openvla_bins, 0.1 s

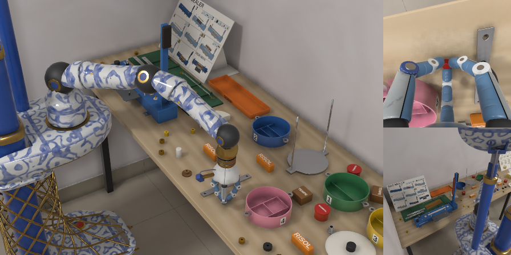R 109 232 1798, 0 82 57, 15 -57 81, 9, tips 0 -14 146, 10 6 145, -11 6 145. Base. Camera 1245, 0 -82 -58

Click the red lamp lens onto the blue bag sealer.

128 122 124 128 128 128 0 128 129 128 128 128 128 128 128 128 128 128 128
